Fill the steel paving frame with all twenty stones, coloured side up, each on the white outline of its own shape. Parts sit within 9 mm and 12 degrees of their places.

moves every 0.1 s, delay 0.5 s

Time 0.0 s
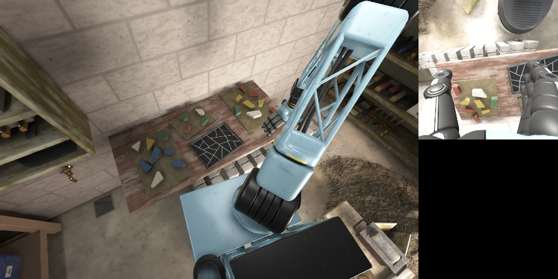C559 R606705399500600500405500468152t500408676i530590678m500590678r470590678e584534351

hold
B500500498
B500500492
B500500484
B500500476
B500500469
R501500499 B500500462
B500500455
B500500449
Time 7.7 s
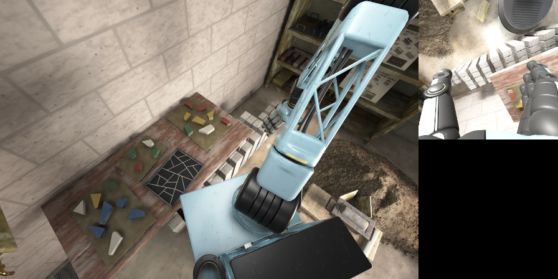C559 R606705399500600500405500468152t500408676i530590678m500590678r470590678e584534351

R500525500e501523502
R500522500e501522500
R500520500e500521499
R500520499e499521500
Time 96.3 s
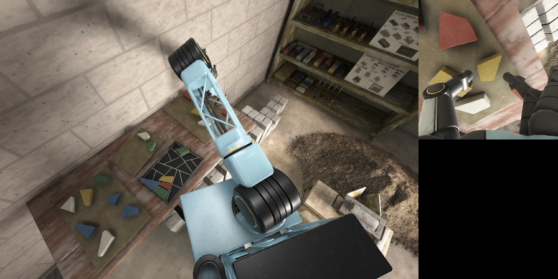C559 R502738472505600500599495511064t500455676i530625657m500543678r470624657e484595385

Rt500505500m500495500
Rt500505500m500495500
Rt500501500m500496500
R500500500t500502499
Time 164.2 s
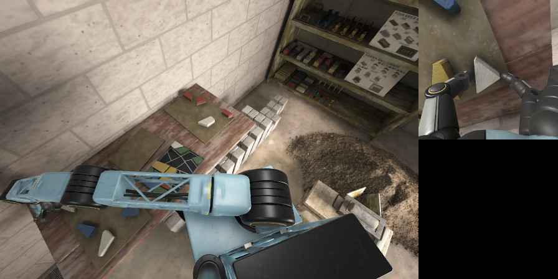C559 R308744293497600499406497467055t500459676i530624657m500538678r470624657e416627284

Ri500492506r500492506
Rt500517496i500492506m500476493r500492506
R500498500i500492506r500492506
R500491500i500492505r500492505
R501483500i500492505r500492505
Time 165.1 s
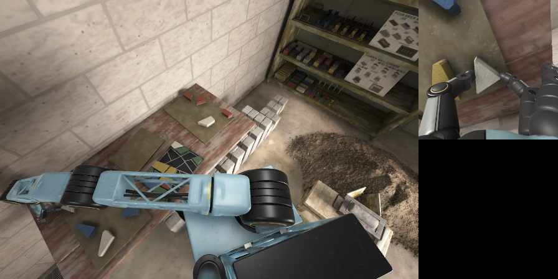C559 R309744292497600499406497466048t500463676i530612667m500534678r470612667e416627284

R537491511501523499500e509450493
R542495513500525499500e510454495
R546497513500527499500e511457494
R552499514500530499500e513459492
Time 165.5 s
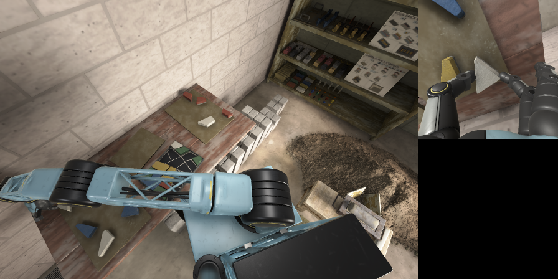C559 R309736293497600499405496468048t500463676i530604672m500534678r470604672e416616284

R558499516500533499500
R561499518500534499500
R561498519500534499500
R561498518500534499500
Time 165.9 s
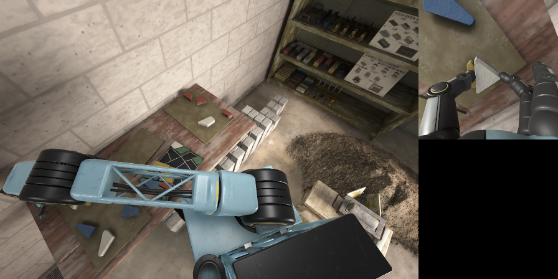C559 R324731297496600500400496501048t500463676i530599675m500534678r470599675e419595281

R561499517500535499500
R561499517500535499500
R561499517500534499500e510482497
R560499518500534499500e509484500
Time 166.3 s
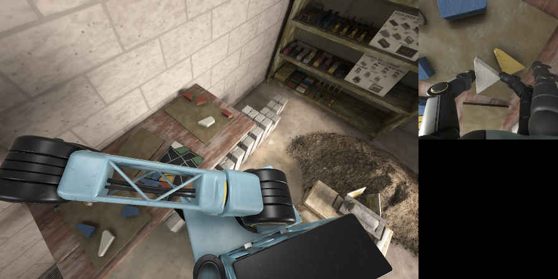C559 R348730304496600501412496548048t500463676i530599675m500534678r470599675e425577279

R560499517500534499500
R561500518500534499500
R561499518500534499500
R561499518500534499500
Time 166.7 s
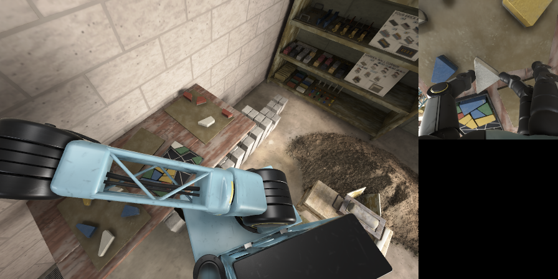C559 R374730312497600502448496586048t500463676i530599675m500534678r470599675e431565279

R560499517500534499500
R558500517499533499500
R555500516499531499500e515490537
R550500514500528499500e514493533
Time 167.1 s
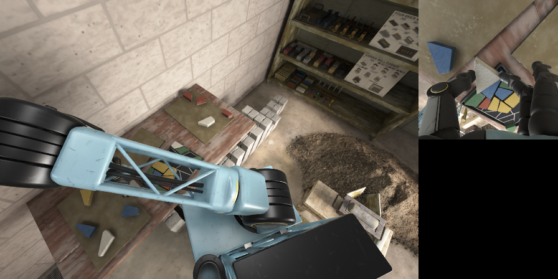C559 R400730320499600503498497600048t500463676i530599675m500534678r470599675e436557282

R543500512500524499500e512495528
R539501510500522499500e511497528
R535502509500520500500e512499529
R530503508500517500500e507501521
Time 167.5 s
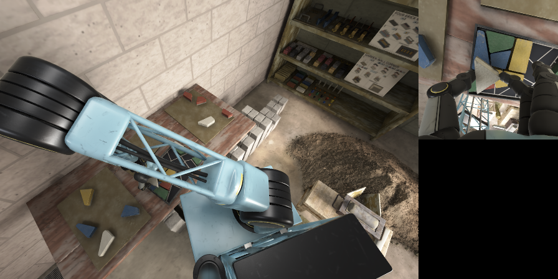C559 R426730327501600503548497588048t500463676i530599675m500534678r470599675e441551296

R529504507500516499500
R528505506500517499500
R526506507500517500500
R525507507500517500500
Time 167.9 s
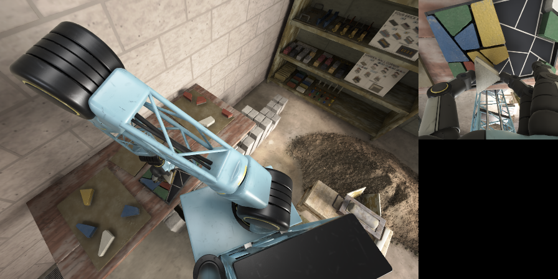C559 R445731333502600502577497563048t500463676i530599675m500534678r470599675e448548311

R519506505500513500500
R511504503500507500500
R504502501
hold
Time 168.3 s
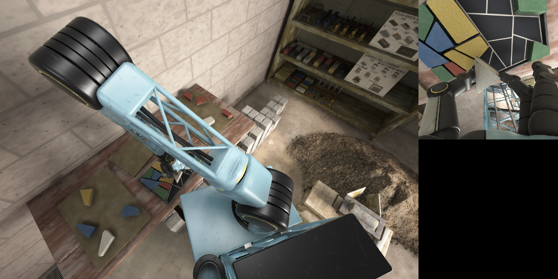C559 R457732336503600501591497542048t500463676i530599675m500534678r470599675e448550316

hold
hold
hold
R499501500
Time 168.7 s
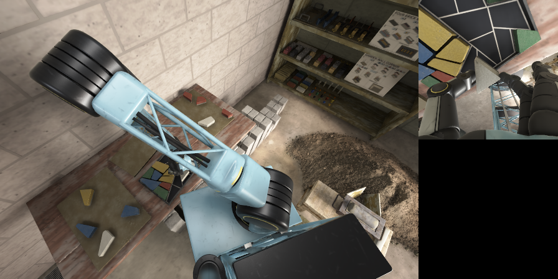C559 R465735339503600500597497524048t500463676i530599675m500534678r470599675e444555315

R498503500500501501500
R498506500
R499508501
R500510501
R501513500500500499500
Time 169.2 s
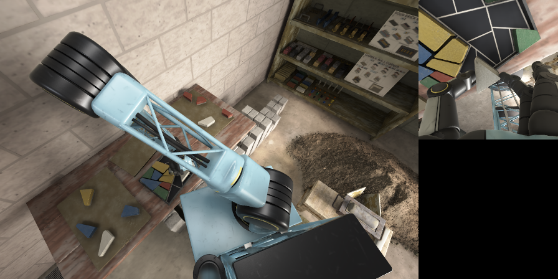C559 R465735339503600501597497524048t500463676i530599675m500534678r470599675e444555315

R500513499501500497500
R499513500501500497500
R499510500501500498500
R500507500501500498500
